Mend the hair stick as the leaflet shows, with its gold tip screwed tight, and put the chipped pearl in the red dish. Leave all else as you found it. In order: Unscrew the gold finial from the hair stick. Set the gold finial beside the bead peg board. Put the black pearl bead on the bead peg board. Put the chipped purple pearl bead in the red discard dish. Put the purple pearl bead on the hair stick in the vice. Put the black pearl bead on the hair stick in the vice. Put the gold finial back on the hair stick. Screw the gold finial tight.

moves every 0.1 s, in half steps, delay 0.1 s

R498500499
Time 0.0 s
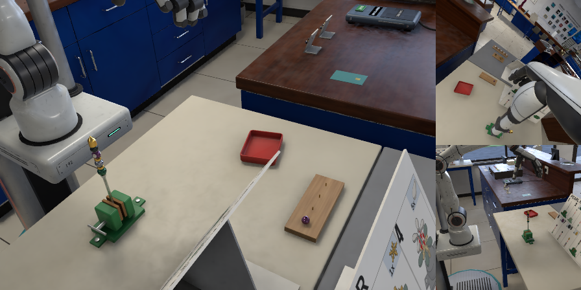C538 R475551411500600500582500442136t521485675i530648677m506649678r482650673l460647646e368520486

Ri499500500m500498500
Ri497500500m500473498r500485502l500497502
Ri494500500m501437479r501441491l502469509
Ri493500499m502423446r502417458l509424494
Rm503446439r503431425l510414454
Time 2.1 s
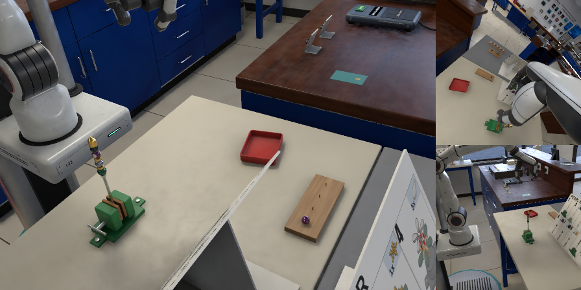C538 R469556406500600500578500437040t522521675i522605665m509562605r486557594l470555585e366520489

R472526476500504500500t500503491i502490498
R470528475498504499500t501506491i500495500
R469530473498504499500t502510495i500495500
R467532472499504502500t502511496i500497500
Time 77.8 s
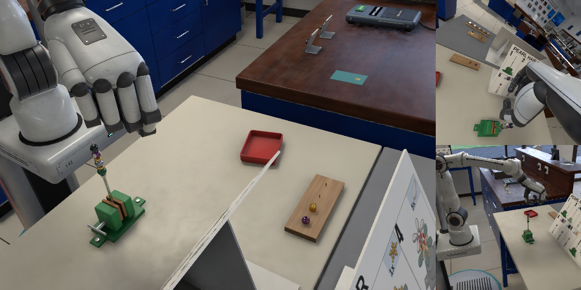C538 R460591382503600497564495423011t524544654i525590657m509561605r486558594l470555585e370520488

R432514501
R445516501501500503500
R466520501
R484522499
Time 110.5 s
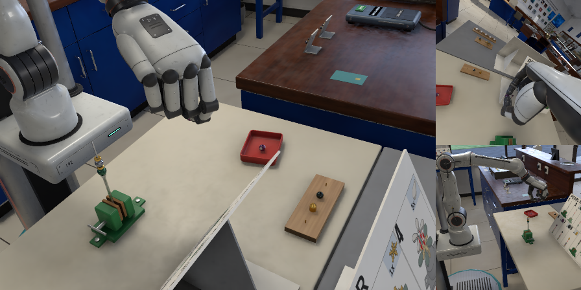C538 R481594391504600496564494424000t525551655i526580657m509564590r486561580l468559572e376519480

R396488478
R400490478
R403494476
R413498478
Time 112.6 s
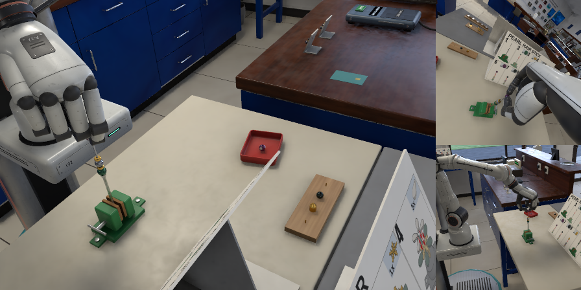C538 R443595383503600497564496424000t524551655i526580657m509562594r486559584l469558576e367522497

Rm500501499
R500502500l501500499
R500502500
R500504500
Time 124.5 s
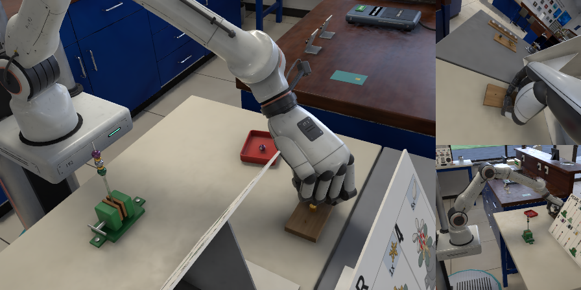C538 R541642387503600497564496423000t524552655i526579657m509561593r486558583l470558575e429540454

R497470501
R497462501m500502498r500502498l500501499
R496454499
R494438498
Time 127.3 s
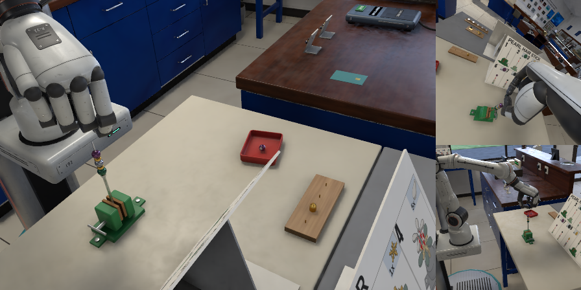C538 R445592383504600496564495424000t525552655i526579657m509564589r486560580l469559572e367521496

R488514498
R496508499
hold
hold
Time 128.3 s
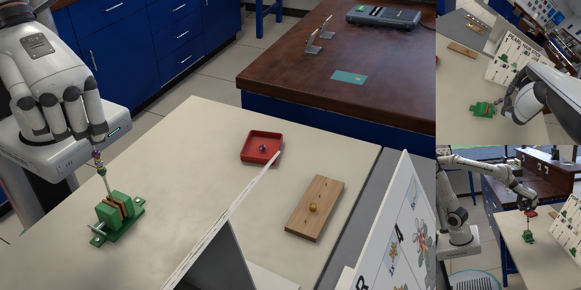C538 R443595383503600497564496424000t525552655i526579657m509564589r486560580l469559572e367522497

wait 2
R500500500
R500502500
hold
R498504499
R498504499
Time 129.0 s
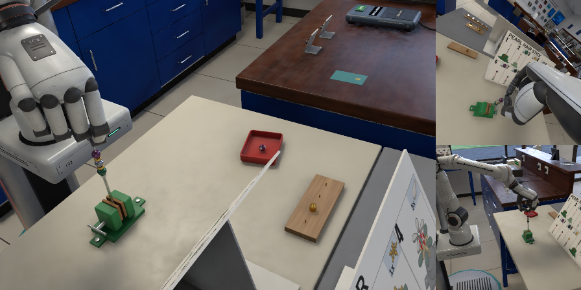C538 R443596383503600497564496424000t525552655i526579657m509564589r486560580l469559572e367522497

R500506500
R500504500
R500506500
R500508500
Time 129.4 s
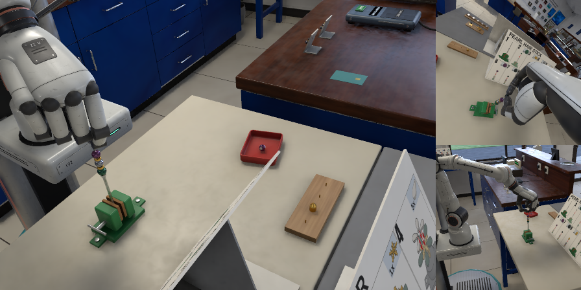C538 R443597382503600497564496424000t525552655i526579657m509564589r486560580l469559572e367521497

R500510500
R498510499
R498510499
R500510500
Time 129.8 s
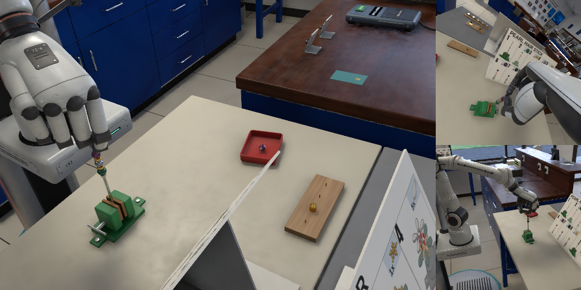C538 R443599382503600497564496424000t525552655i526579657m509564589r486560580l469559572e368521496

R500510500
R499508502
hold
hold
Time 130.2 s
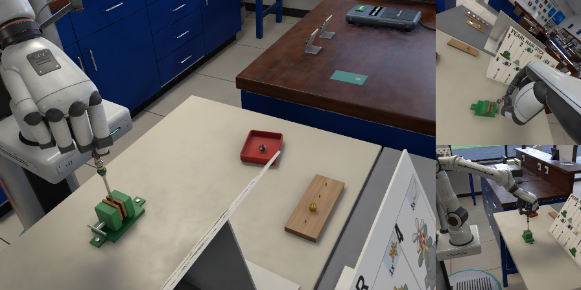C538 R443601383503600497564496424000t525552655i526579657m509564589r486560580l469559572e368521496

hold
Rt501505498i501495497
R498500499t500502499i500498499
Rt500499500i500501500
Rt500498500i500502500
Rt500497500i500502500
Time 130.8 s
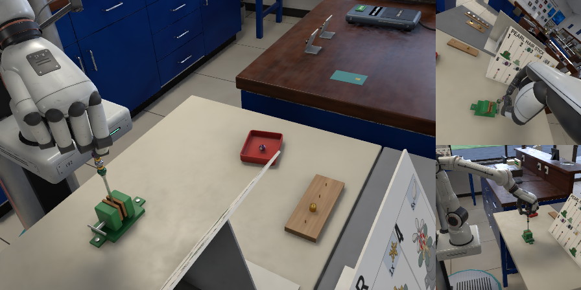C538 R443601382503600497564496424000t525552655i526579657m509564589r486560580l469559572e368521496

Rt500497500i500503500
Rt500495500i499507500m500499503r500499502l500499502
Rt500495500i499508500m500499508r500496504l500500504
Rm500499508r500498508l501497507
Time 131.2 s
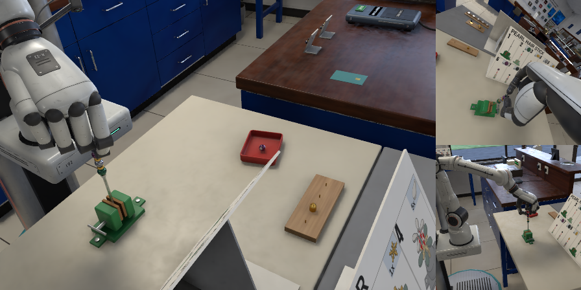C538 R443601382503600497564496424004t525548655i526584657m509564589r486560580l469559573e368521496

Rm500500509r500499506l501499504
Rm500499508r500500504l501498506
Rm500499507r500500503l501498504
Rr500500503l501498504
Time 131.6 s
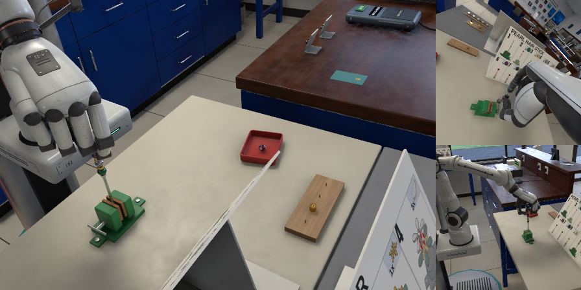C538 R443601382503600497564496424011t525544655i525589657m509562601r486557588l469557579e368521496

Rr500500503l500500502
Rm500500501r500500503l500500502
Rr500500503
hold
R500498500
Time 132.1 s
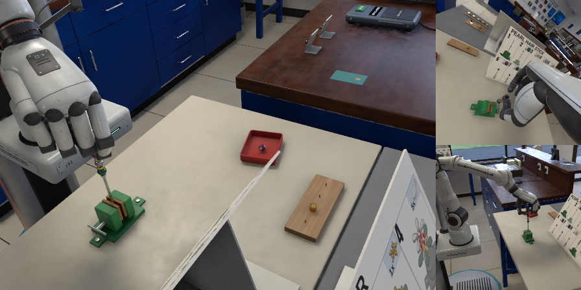C538 R443601382503600497564496424010t525544655i525589657m509562605r486557593l469555585e368521496

R500492500
R500486500
R500480500
R500476500
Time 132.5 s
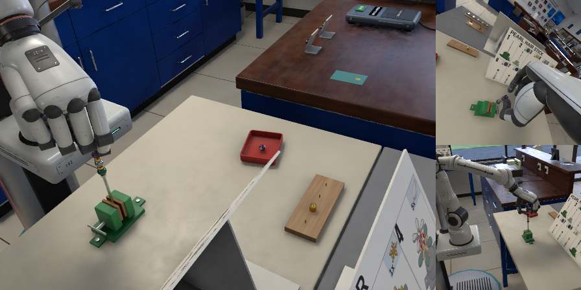C538 R443599382503600497564496424010t525544655i525589657m509562605r486557594l469555585e368521496

R506476500
R515476499502500501500
R532478498
R551484500
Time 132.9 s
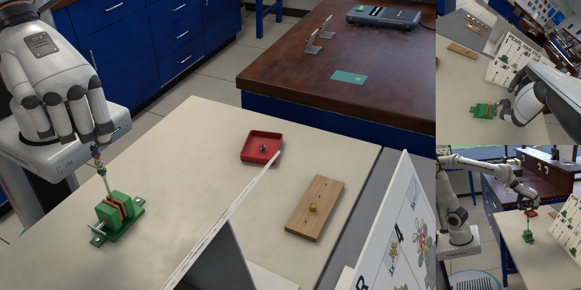C538 R447594382502600498564497423010t525544655i525589657m509562605r486557594l469555585e368521494

R570488500
R585490498500500500500
R595494498500500500500
R604496498
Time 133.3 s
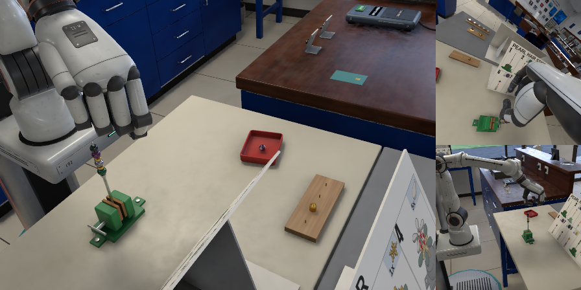C538 R461592382501600498564498423010t525544655i525589657m509562605r486557594l469555585e371520488

R606498499
R606498499501500498500
R606498497
R606500497
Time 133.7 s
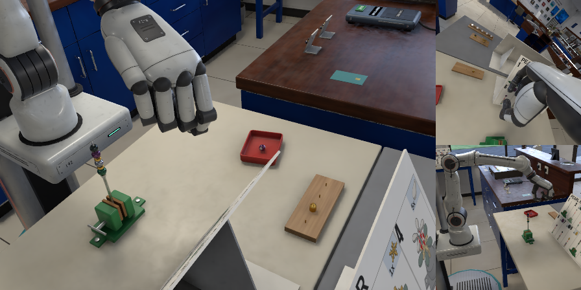C538 R485591381500600499564499423010t525544655i525589657m509562605r486557594l469555585e381519475

R606502499
R606504499
R604514498
R602528498
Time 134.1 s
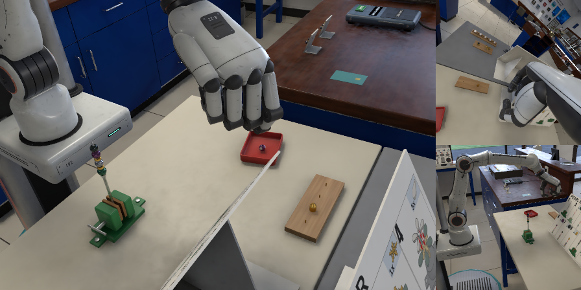C538 R508592381500600499564499423010t525544655i525589657m509562605r486557594l469555585e396523465

R593546499501500498500
R583560498
R568576497
R553586499
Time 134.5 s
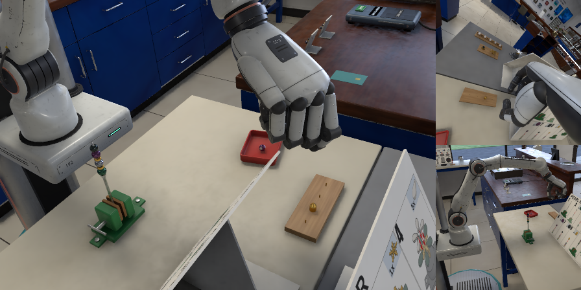C538 R528604380499600500564500423010t525544655i525589657m509562605r486557594l469555585e413530457

R536592499
R525594500
R513588500501500498500
R504574499
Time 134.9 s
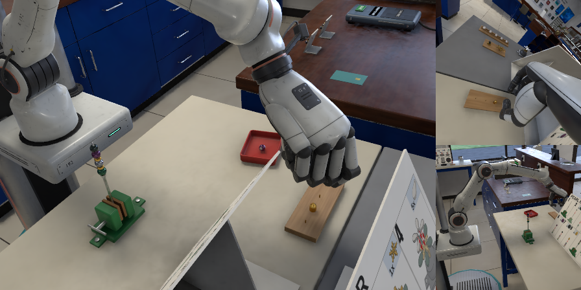C538 R536624380500600500564500423010t525544655i525589657m509562605r486557594l469555585e423537453

R499560497
R498546499
R498530499
R498520499500500500500
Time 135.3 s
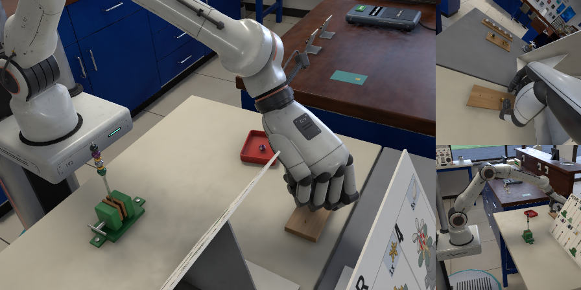C538 R537636380500600500564500423010t525544655i525589657m509562605r486557594l469555585e426540452

hold
R496500499
hold
R497498501
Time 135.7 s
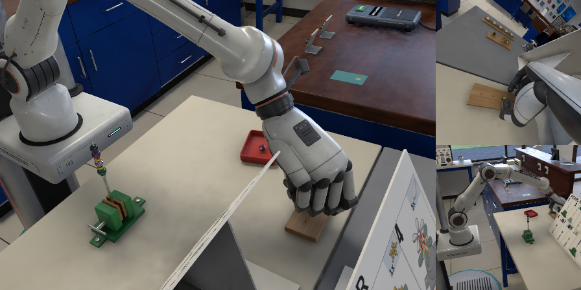C538 R537638380500600500564500423010t525544655i525589657m509562605r486557594l469555585e427540451

hold
R497500501
R498502499
R498506499
R497510501
R497512501
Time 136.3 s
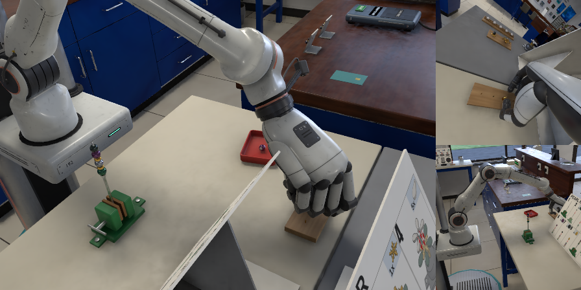C538 R537639380500600500564500423010t525544655i525589657m509562605r486557594l469555585e427541451

R497512501
R496512499
R496512501
R497510501
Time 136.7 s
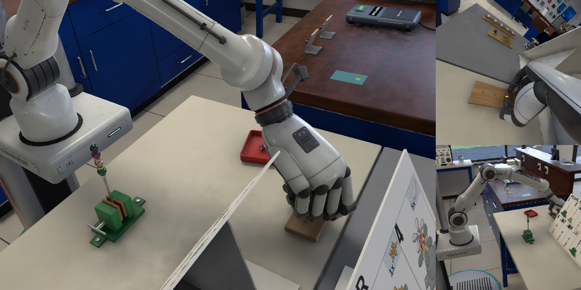C538 R537642380500600500564500423010t525544655i525589657m509562605r486557594l469555585e428541451

hold
R498500499
Rt500503500i500497500
Rt500505500i500495500
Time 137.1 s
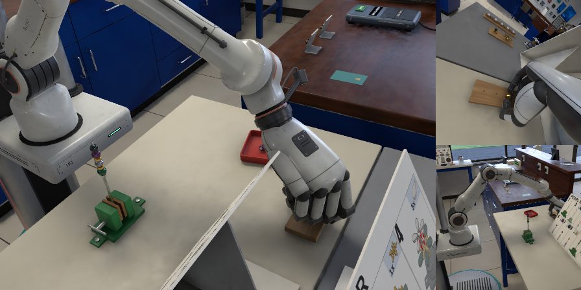C538 R537643380500600500564500423010t525544655i525589657m509562605r486557594l469555585e428541450

Ri500495500
Rt500503500i501494500
Rt500502500i501494500
Rt500503500i501495500
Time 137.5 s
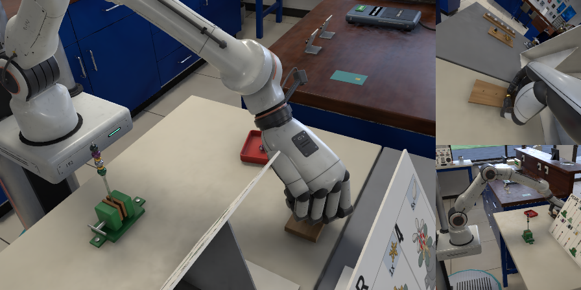C538 R536643380500600500564500423002t525549655i526583657m509562605r486557594l469555585e428541450

Rt500503500i500494500
Rt500500499i500498499
Rt500502497i500496497m500500497r500501497l501501497
Rt501505497i501495496m500499495r500500496l501501496
